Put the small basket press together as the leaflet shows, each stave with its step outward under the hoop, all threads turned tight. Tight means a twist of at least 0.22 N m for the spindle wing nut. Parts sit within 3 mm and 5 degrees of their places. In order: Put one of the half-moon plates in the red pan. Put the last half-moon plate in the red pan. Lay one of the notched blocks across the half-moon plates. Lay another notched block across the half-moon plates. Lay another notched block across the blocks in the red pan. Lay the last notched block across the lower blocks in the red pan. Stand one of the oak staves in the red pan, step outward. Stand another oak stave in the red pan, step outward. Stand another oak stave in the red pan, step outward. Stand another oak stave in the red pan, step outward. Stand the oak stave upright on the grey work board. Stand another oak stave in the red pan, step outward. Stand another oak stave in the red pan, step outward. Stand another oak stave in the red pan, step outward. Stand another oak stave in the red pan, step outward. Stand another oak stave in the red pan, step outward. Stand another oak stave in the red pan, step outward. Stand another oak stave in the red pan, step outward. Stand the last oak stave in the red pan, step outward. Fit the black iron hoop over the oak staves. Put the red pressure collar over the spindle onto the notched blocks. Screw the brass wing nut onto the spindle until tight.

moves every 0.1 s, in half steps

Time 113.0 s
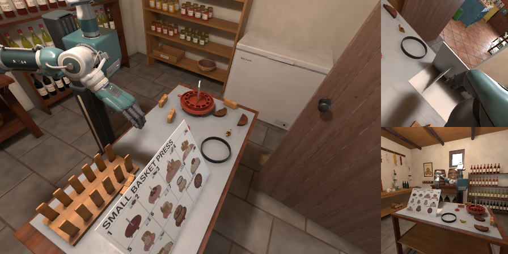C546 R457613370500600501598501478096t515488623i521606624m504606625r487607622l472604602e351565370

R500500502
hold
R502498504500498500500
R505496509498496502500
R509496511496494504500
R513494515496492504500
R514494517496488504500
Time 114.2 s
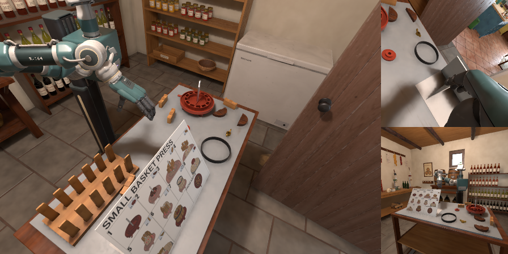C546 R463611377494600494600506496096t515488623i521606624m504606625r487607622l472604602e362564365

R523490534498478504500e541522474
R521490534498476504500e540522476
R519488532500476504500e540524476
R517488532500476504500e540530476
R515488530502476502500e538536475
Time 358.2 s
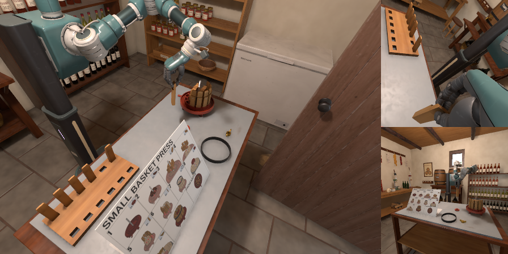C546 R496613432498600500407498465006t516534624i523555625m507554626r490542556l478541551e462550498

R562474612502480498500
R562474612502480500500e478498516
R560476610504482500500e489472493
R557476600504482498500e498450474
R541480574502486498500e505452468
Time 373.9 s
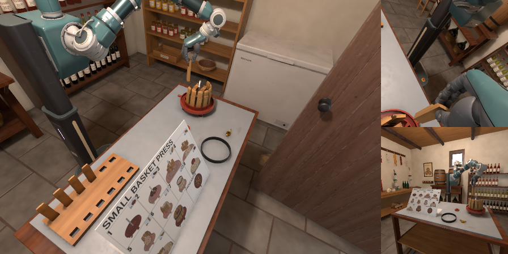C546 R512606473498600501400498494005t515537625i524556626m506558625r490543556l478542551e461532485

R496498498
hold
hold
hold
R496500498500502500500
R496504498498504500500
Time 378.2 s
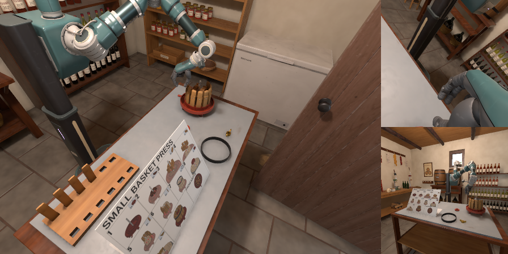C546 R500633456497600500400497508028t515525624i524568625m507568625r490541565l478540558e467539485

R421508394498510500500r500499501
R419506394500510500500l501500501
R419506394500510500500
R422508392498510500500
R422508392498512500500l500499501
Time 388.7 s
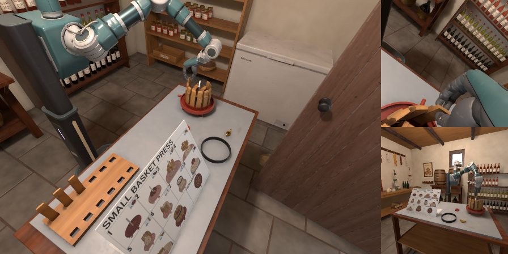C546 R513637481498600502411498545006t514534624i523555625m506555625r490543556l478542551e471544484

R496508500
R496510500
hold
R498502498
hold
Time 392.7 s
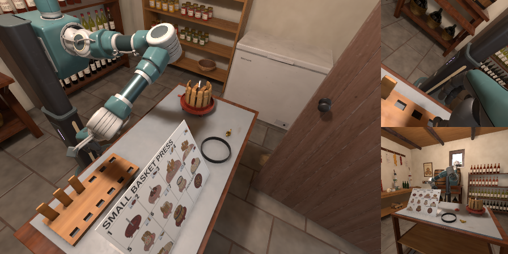C546 R425641349500600501412499547028t514525624i524568625m506569625r490540566l479539560e486564405

R431510399
R440514414
R459516442
R477514470
R493508491
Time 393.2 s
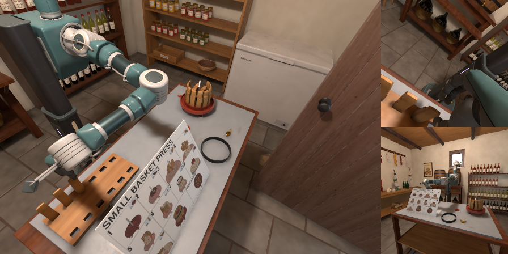C546 R413644329499600501412499547028t515525624i524568625m506569625r490540566l479539560e478592389

hold
hold
hold
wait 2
R500498504
hold
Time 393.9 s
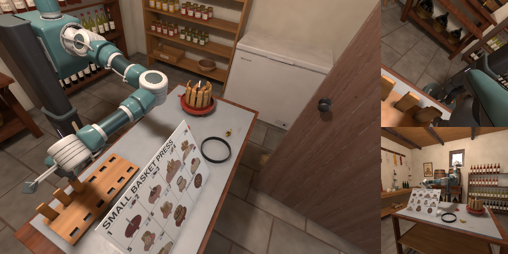C546 R412645329500600500412500547028t515525624i524568625m506569625r490540566l479539560e478592389

hold
R500500504
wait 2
R500510504t500504500i500496500m500495499
R497522506m500495499
R497528506i500496500m500495500
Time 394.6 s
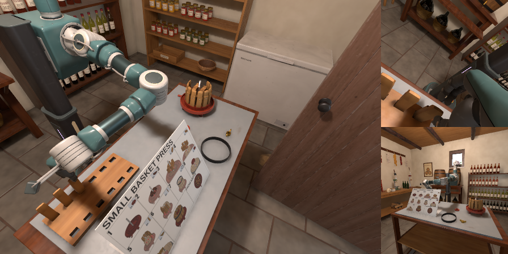C546 R412647329500600500412500547023t515528624i524565625m506565625r490540566l479539560e478592389

R498526504t500503500i500496500m500496500
R500520502t500503500i500496500m500496500
R500512502t500503500i500496500m500495500
Rt500503500i500496500
Rt500503500i500496500m500496500
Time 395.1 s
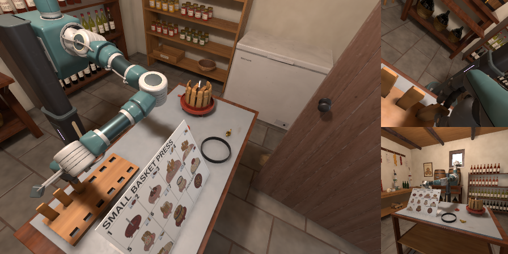C546 R412652329500600500412500547012t515532624i524560625m506559625r490540566l479539560e478594389

R500500504t500503500i500496500m500495500
Rt500504500i500495500
Rt500499500i500495500m500501500
R500498502t500501500i500499500m500499500
R500490502t501507498i499499499m500497498r500500499l500500499
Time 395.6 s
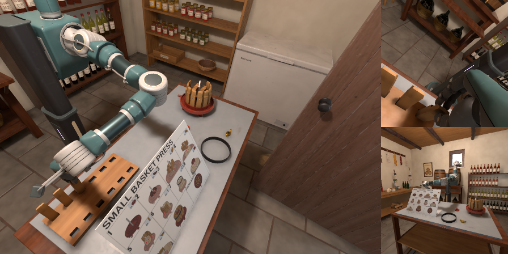C546 R412652329500600500412500547009t515532625i524555626m506556625r490540566l479539560e478593389

R498480502t501513496i499497498m500494497r500500497l500500497
R498464504t502514496i499495498m500494497l501500497
R498456504i499494498r500500497
R501462506m500494498r500500497l501501497
R505472511t501512496
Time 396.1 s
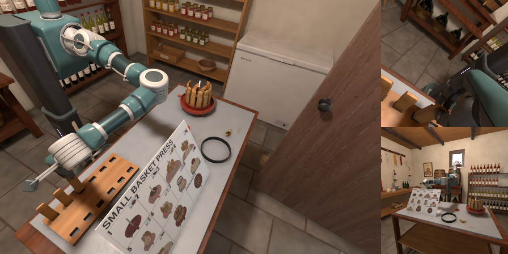C546 R413644330500600500412500547006t515535624i524556625m506556625r490540562l479539556e479591390

R521472532500502500500m499493497r500500497l500500498
R539466558500506500500r500500497l500500498
R556466586500508500500
R565470600500510500500
R570472607500510500500r499501498l500501498
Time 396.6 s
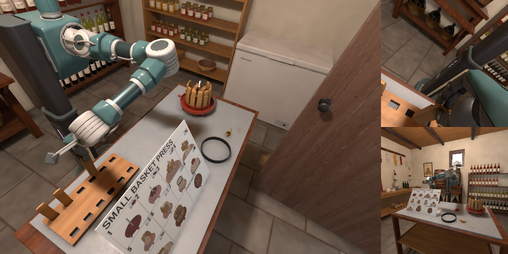C546 R424636346500600500414500552006t515535624i524556625m506555625r491540558l479540553e486566404

R572474607502510500500
R572474607502510502500
R572472607502510502500t500511496r500502499l500501499
R572472607502510500500
R572474607502510500500
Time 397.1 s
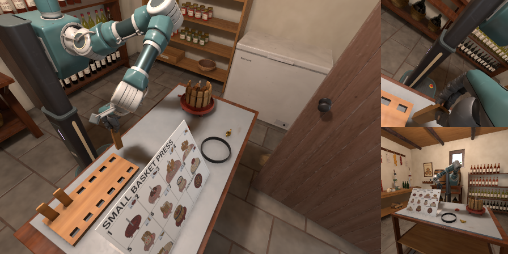C546 R441630372499600500419499558006t515535624i524556625m506555625r490542556l478541551e485542430

R572474607502512500500
R571474605502512500500
R571474605502512498500
R572474607502510498500
R572472607502510498500
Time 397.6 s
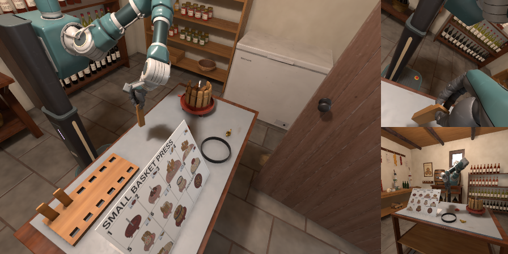C546 R462623403499600500425499566006t515535624i524556625m506555625r490542556l478541551e477533457

R573472605502512500500
R573474603504512500500
R573474603504512498500
R573474605502510498500
R573474605502510498500e464486537
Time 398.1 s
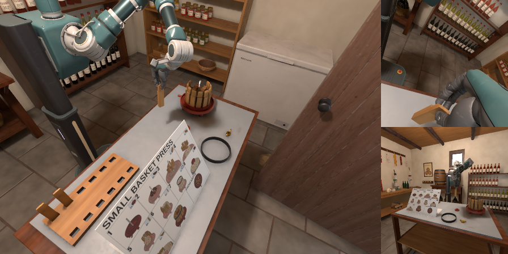C546 R481616431499600500431499573006t515535624i524556625m506555625r490542556l478541551e466532478

R573474605502512498500e464474515
R573472603504512498500e468466495
R573472605504510498500e480482500
R573472605504510498500e491500513
R572476607502512498500e500502504
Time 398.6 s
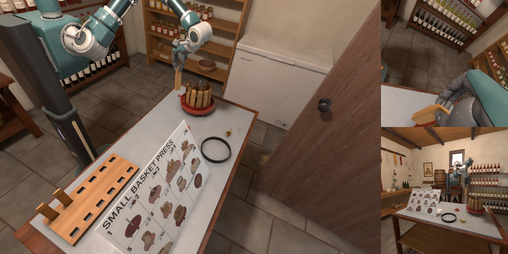C546 R498610456499600501437498578006t515535624i524556625m506555625r490542556l478541551e459527481

R574480607502512498500e507502495
R571484603504510498500e516516499
R566490594504510498500e523528508
R549496573502508498500
R532498547502506498500
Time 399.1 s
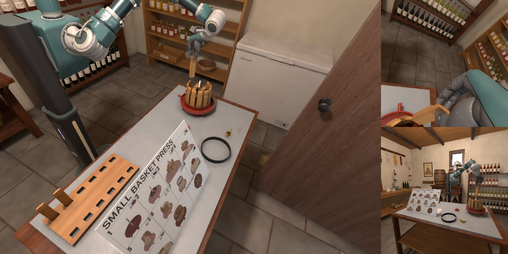C546 R517606485499600501445498583006t515535624i524556625m506555625r490542556l478541551e461530483

R514498521
hold
hold
hold
hold
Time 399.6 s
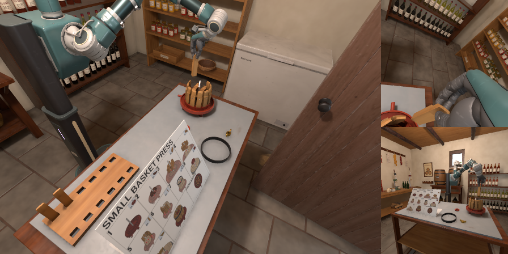C546 R519606488499600502446498584006t515535624i524556625m506555625r490542556l478541551e462531484

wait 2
R496498498
Rt500511497i498493497r500501500
hold
R496498498
hold
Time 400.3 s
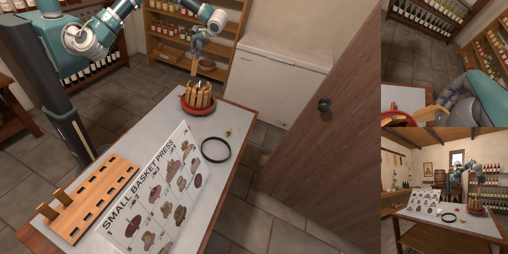C546 R519606487499600503446498584006t514534624i523555625m506555625r490543556l478541551e462531484

R494500499
R494504499502498498500
R494518499502498496500
R494542499503498494500
R494568501
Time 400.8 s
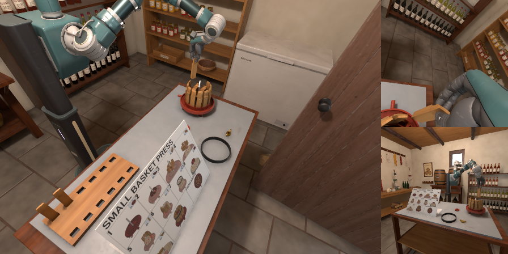C546 R519613488502600504445498583006t514534624i523555625m506555625r490543556l478541551e462533484

R496588500500498498500
R496594500t501512496i499495498m500494497
R496588498
R496566498
R496540500
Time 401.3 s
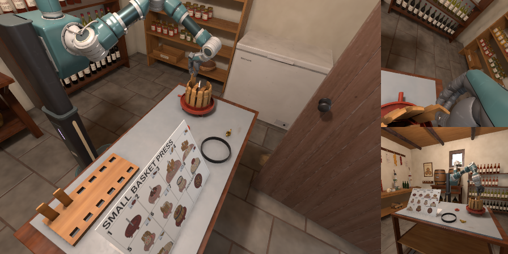C546 R519633488502600504444498583006t515534624i523555625m506555625r490543556l478541551e468544487

R496518500
R496506500
hold
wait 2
R498500498
R498504496
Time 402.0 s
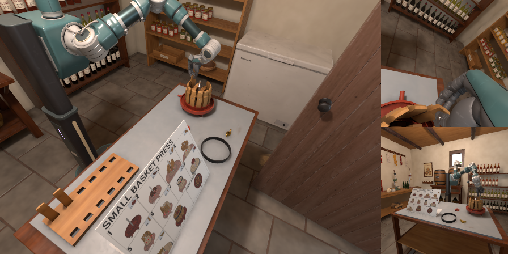C546 R519636487502600504444498583006t515534624i523555625m506555625r490543556l478541551e469545487

R498506498
R498506500
R498508500
R496510500
hold
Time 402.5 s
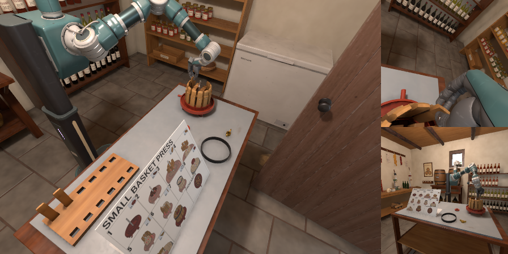C546 R519639487502600504444498583006t515534624i523555625m506555625r490543556l478541551e470547487

R496500498
hold
hold
R496512502t501509498i500496499m500495498
R496522502t500503499i500499499m500498499
